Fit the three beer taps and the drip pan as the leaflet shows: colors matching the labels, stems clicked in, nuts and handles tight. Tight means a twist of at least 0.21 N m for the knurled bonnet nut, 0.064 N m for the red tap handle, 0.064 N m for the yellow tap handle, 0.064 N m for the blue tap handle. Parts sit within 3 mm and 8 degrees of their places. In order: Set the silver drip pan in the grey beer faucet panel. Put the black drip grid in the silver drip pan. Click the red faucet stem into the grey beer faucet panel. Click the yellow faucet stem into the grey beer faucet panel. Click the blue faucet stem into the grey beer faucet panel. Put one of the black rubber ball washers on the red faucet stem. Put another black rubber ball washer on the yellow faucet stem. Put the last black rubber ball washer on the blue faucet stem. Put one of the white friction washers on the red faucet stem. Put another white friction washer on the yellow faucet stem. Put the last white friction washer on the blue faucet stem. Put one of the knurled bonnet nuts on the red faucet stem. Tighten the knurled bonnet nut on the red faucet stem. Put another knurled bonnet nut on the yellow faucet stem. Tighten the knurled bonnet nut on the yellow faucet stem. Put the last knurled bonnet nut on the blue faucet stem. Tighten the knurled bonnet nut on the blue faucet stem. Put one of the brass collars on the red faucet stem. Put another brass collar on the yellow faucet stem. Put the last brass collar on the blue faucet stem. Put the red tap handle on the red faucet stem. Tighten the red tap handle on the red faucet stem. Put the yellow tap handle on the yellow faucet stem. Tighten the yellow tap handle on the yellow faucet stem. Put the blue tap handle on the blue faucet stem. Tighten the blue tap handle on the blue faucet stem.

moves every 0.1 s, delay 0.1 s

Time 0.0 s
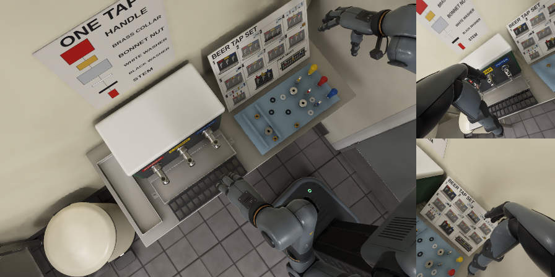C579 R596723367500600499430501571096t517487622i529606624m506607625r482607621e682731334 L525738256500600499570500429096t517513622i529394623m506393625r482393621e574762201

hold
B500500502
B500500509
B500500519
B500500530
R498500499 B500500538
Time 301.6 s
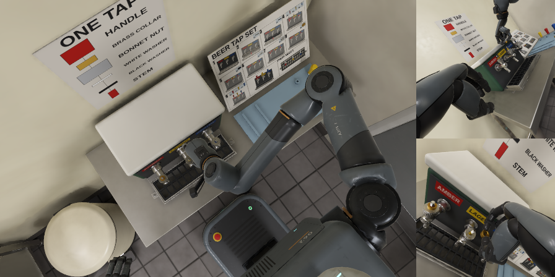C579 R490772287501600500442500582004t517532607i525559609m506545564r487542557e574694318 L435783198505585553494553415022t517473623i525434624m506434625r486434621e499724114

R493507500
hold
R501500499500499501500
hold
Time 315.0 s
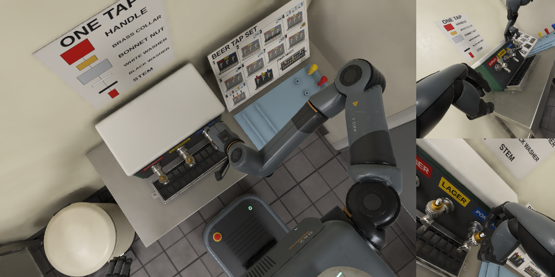C579 R510776302501600509442494581011t517526607i525563609m506545564r486542556e592689321 L435783198505585553494553415022t517473623i525434624m506434625r486434621e499724114

R521467506496500500500m500499508r500500506e535472498
R528469508494500501500m500500506r500499506e545469493
R524478506495500501500
R514487502497499500500m500500502r500499503e516476495
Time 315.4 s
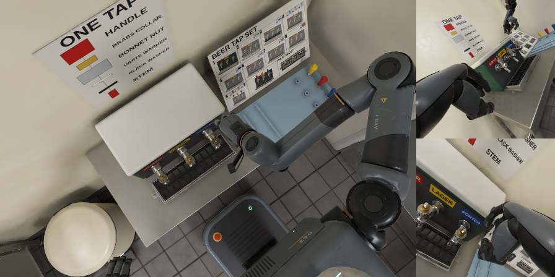C579 R519763305500600502442498582009t517528607i526564609m506543573r487541564e605677319 L435783198505585553494553416022t517473623i525434624m506434625r486434621e499724114

R508492502e495466497
R504494503m500500501r500500501e492468498
Re496485499
hold
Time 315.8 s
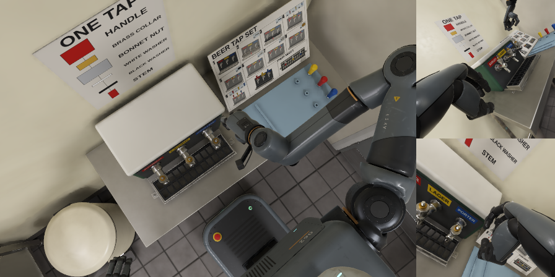C579 R522760306500600501441500581009t517528607i526565609m506543574r487540566e608665317 L435783198505585553494553415022t517473623i525434624m506434625r486434621e499724114

hold
hold
hold
hold
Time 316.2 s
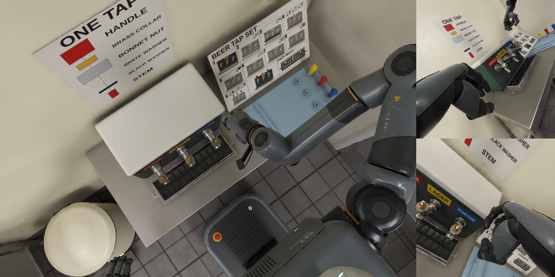C579 R523760306500600500442500581009t517528607i526565609m506543575r487541566e607664317 L436783198504585553494553415022t517473623i525434624m506434625r486434621e499724114

R499501499
hold
hold
hold
